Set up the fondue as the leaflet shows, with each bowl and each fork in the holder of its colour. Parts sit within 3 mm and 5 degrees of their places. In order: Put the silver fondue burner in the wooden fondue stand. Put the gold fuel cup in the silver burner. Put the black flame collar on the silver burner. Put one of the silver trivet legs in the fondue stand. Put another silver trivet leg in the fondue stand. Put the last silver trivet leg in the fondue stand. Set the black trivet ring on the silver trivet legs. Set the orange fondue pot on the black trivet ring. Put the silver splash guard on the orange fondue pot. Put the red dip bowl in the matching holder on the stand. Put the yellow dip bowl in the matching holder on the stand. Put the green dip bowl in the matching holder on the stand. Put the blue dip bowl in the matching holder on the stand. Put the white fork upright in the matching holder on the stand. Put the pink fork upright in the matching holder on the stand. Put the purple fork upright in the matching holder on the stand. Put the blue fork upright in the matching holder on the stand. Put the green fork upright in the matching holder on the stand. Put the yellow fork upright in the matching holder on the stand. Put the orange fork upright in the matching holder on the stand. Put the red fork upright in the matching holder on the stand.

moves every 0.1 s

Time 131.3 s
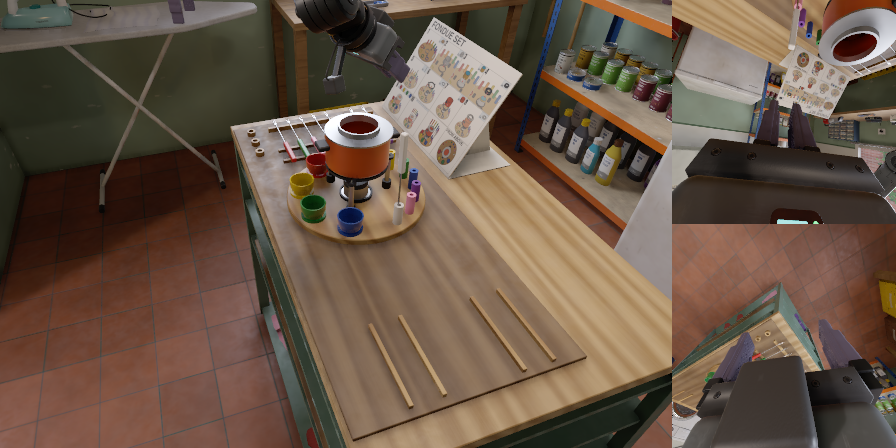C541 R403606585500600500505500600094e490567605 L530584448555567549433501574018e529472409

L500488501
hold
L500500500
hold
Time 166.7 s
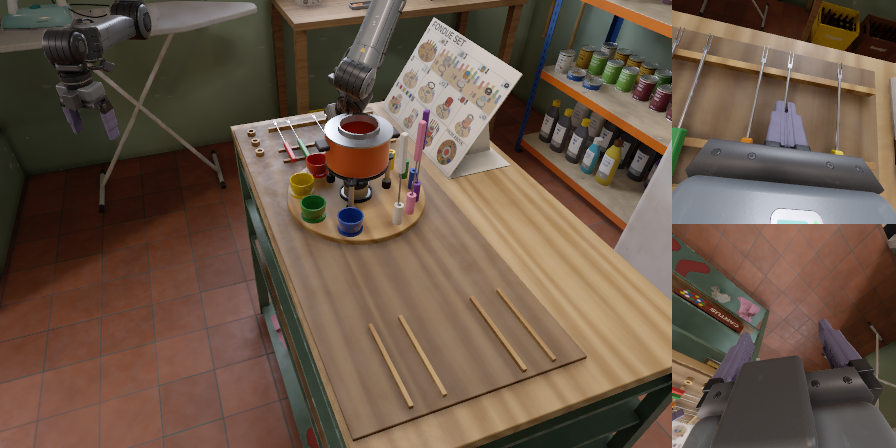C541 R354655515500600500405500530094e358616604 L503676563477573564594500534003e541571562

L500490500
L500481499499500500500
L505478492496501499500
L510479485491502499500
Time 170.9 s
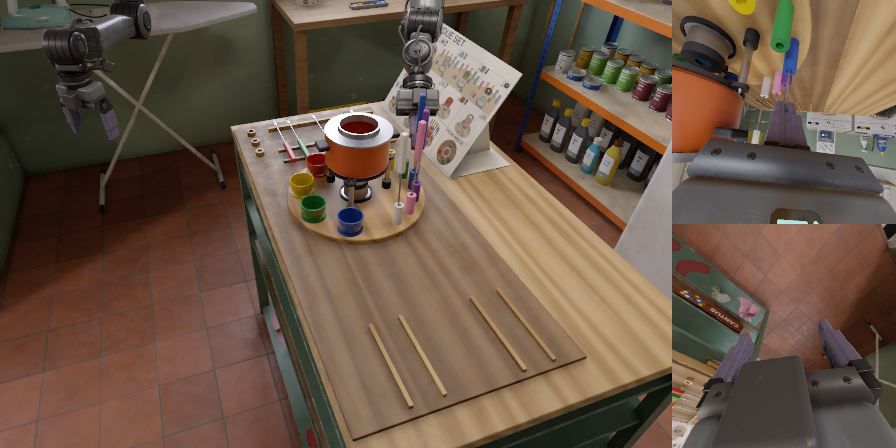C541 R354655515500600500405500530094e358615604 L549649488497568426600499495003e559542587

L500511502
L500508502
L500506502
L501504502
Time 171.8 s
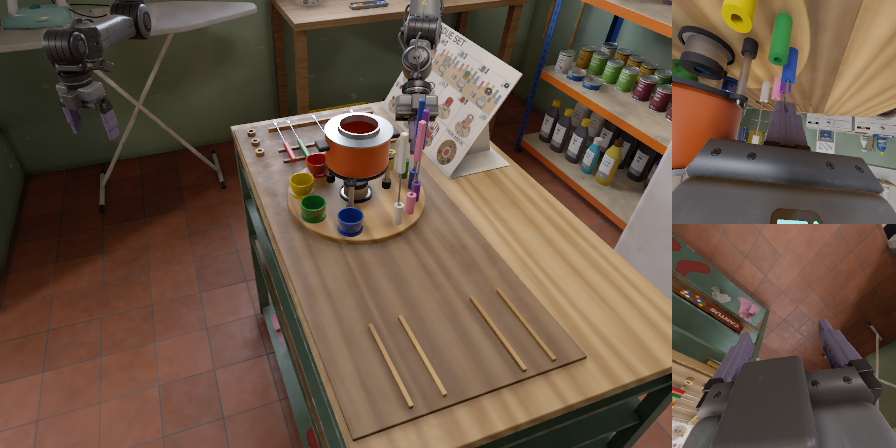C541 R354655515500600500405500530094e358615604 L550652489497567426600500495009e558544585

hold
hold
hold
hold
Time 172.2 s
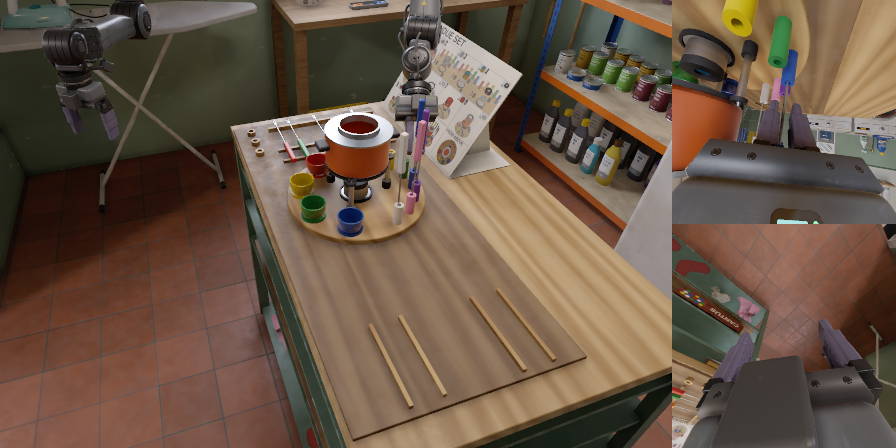C541 R354655515500600500405500530094e358615604 L550653489497567426600499495018e558544585

L501492508
L501485516
L501483520501500500500
L497485519502500501505
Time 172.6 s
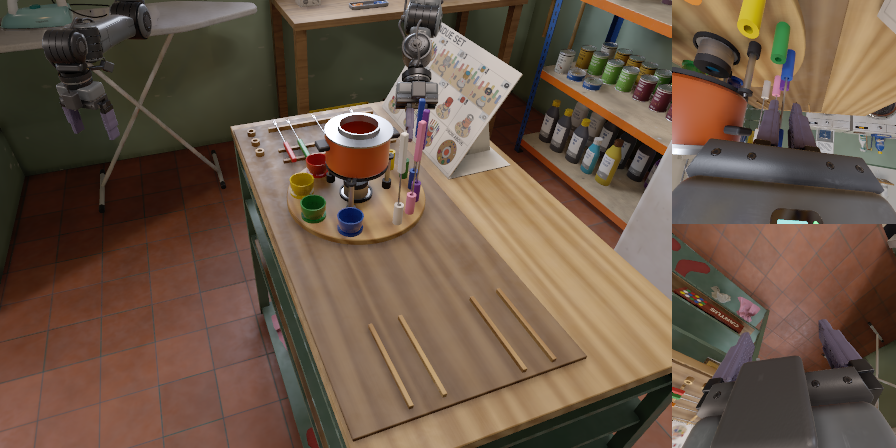C541 R354655515500600500405500530094e358615604 L550647495497568426600499495018e560539591

L489493519506499501500
L481502519512497502500
L470509522518496503500
L462513527523496504500
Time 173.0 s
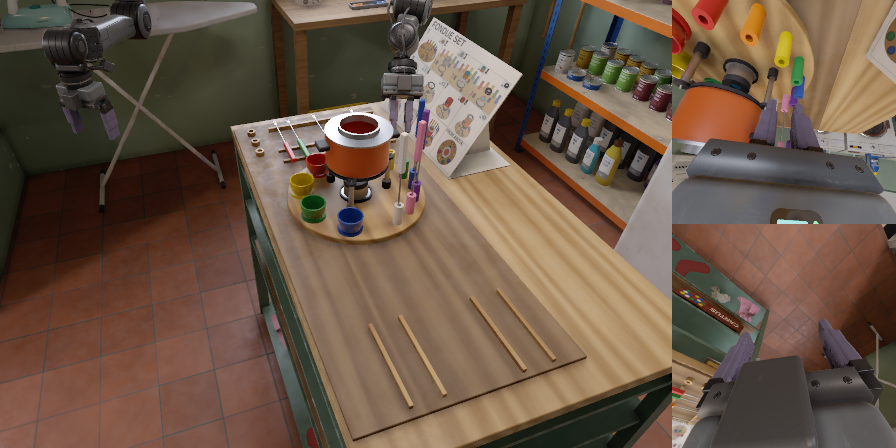C541 R354655515500600500405500530094e358615604 L539648506497582442600504500023e560535594

L456514532527495504500
L453515535529495504500
L451514536529495504500
L451514536530494504500
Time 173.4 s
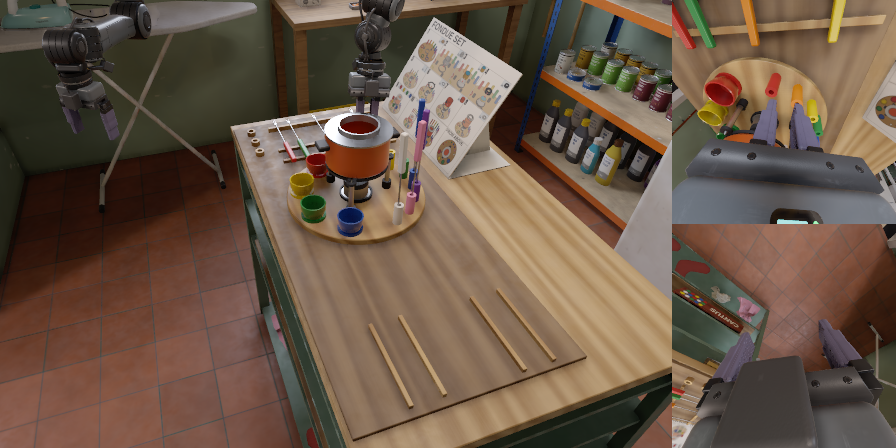C541 R354655515500600500405500530094e358615604 L519654521494598480599508510023e559541586

L451513536530494504500
L451512535530494505500
L450511536530494505500
L450511536530494504500e471533459
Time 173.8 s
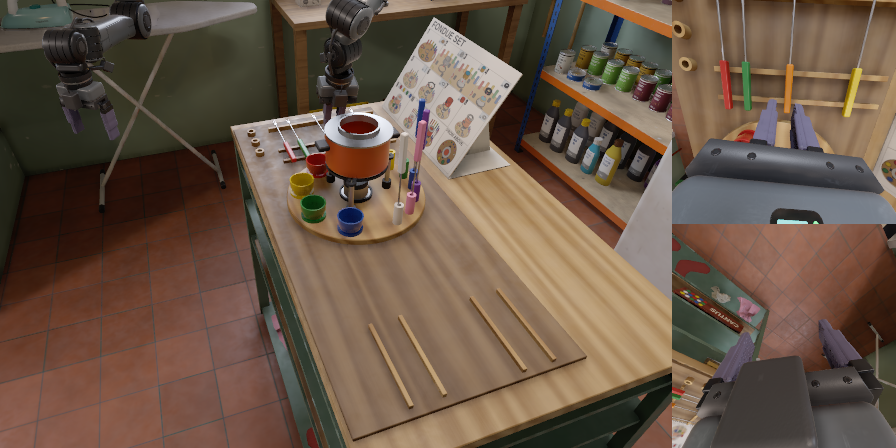C541 R354655515500600500405500530094e358615604 L498659537487596523597507523023e551554570

L450510535530494504500e468530461
L452508532528494504500e466527464
L460507528524496504500e469520471
L468506523519497503500e473512476
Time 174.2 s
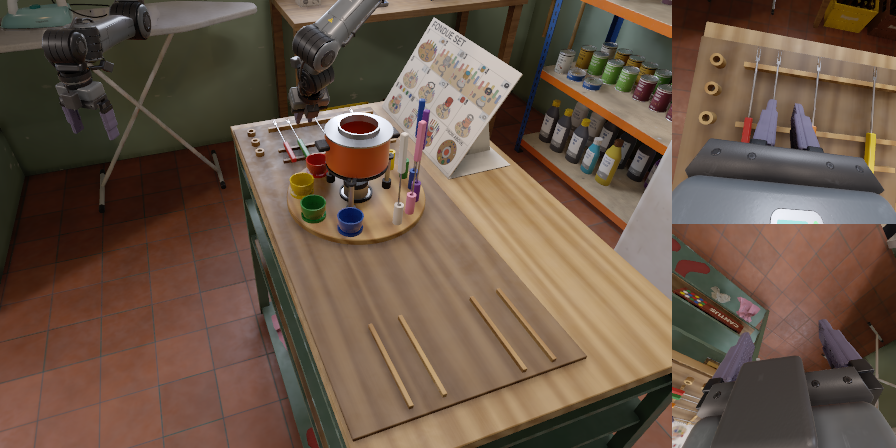C541 R354655515500600500405500530094e358616604 L479662550480580557595502531023e537565555

L479506515513497502500e480508483
L488507508508498501500e487506491
L495508504e491503493
L498509501
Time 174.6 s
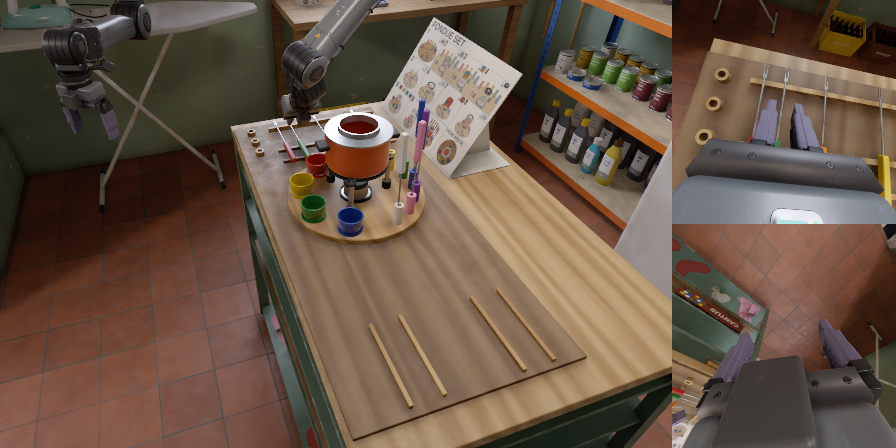C541 R354655515500600500405500530094e358616604 L474666553477573565594499534023e530568549

L500506500
hold
hold
L500500499
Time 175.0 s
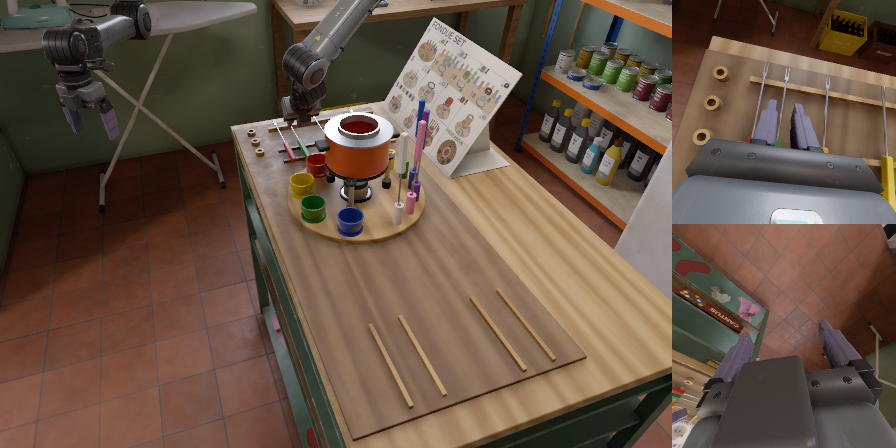C541 R354655515500600500405500530094e358616604 L474667553477573564594499534023e530568549

L500502499
L499510500
L499518501
L499522501500501501500
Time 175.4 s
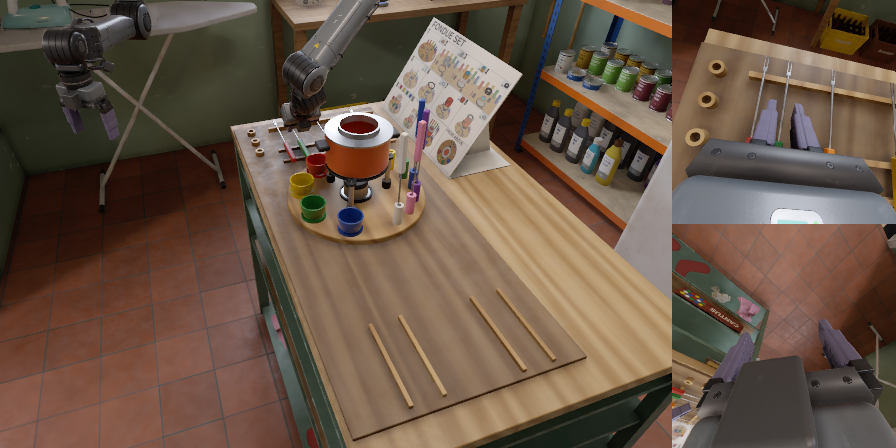C541 R354655515500600500405500530094e358616604 L474672553477573564594500533023e528571549

L500520500
L501512500500500500500
hold
hold
L500499500500500500478
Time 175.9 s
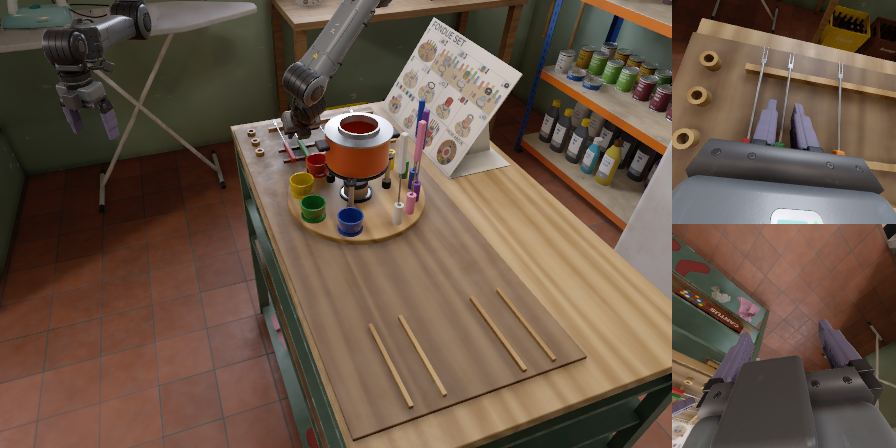C541 R354655515500600500405500530094e358616604 L474676553477573565594500533023e525574548

hold
hold
hold
hold
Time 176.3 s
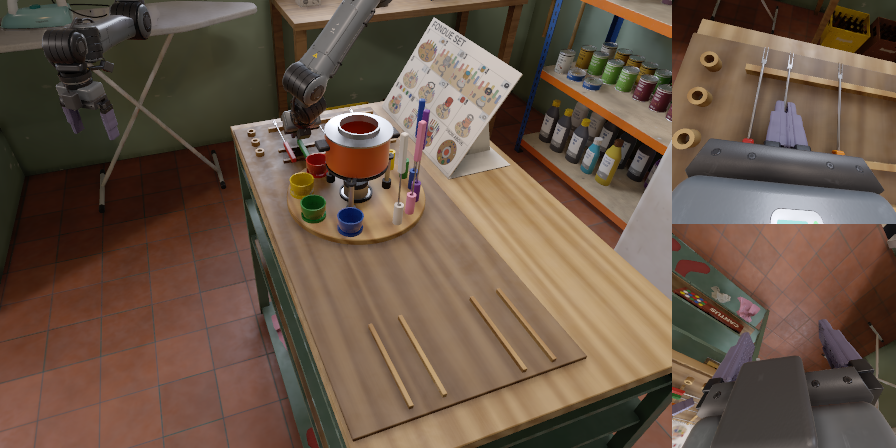C541 R354655515500600500405500530094e358616604 L474676553477573565594500533003e525574548

hold
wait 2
L500491500
L501482499499500500500
L507480494496501499500
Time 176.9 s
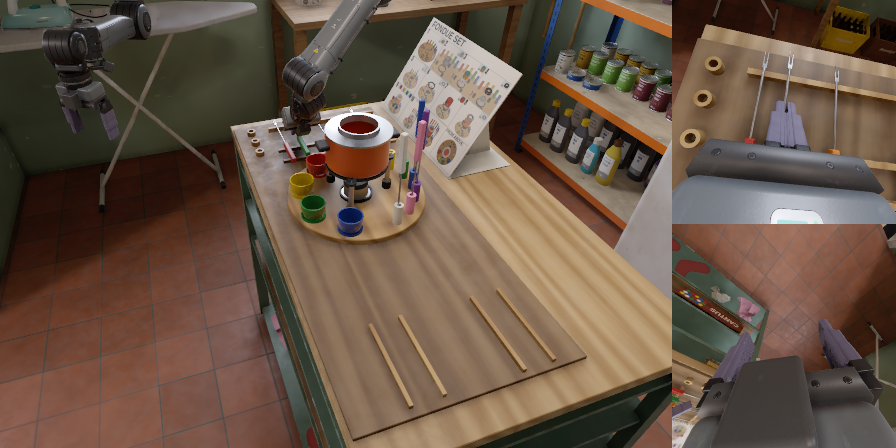C541 R354655515500600500405500530094e358616604 L474672553477573564594500533003e528572549

L514482490492502498500
L524480482485503498500
L535476475479504497500
L543472470475505496500
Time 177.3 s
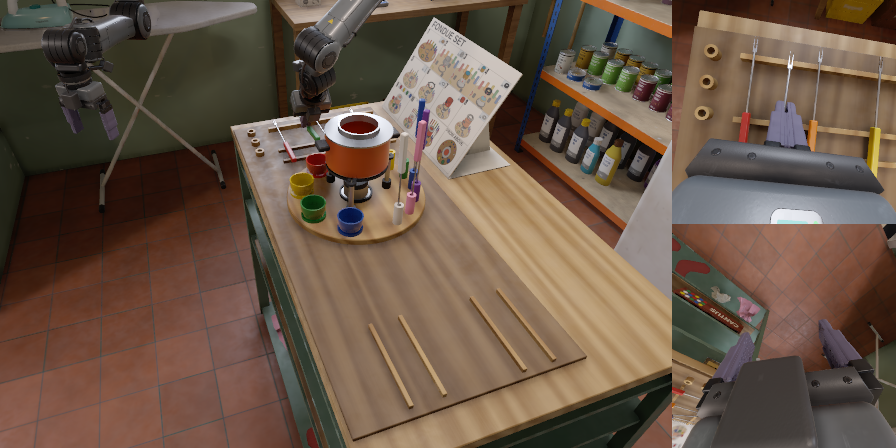C541 R354655515500600500405500530094e358616604 L484663546483586548596504529003e539561555

L546469467472506496500
L547469465471506496500
L547470464471505496500
L547473463470505496500
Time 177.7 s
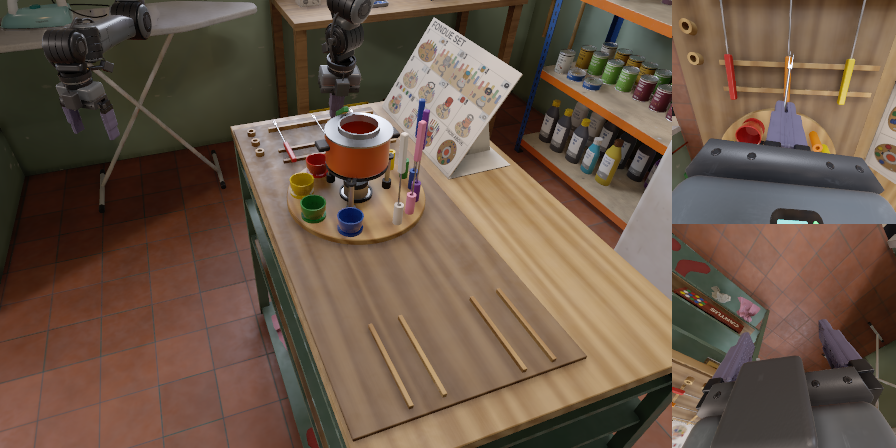C541 R354655515500600500405500530094e358616604 L505650530491599508598508518003e554548575

L547476463470506496500
L547479464470506496500e516482551
L547481464470506496500e511486549
L546483465471506496500e507489543
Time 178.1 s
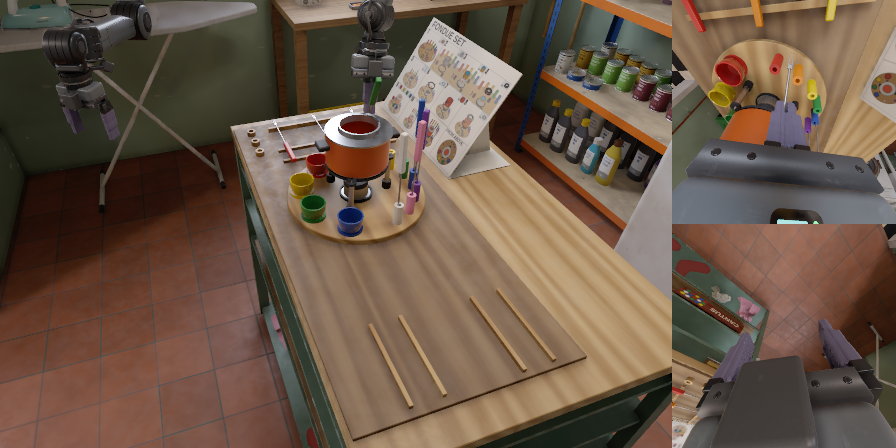C541 R354655515500600500405500530094e358616604 L523641516495595469600507507003e561539597

L544486467472505496500
L538489471475504497500
L531493477480504497500
L521498484486503498500
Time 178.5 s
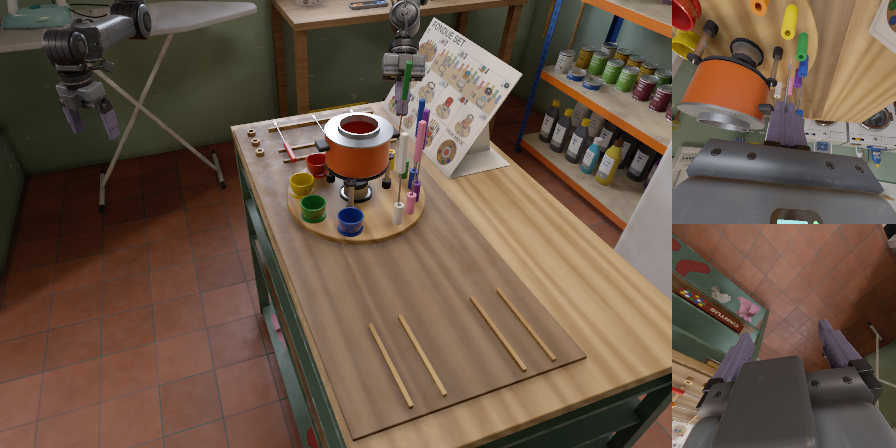C541 R354655515500600500405500530094e358615604 L543634502497575433600501497003e562537606

L512502491491502499500
L504506496
L501508499
L500507500500500500500
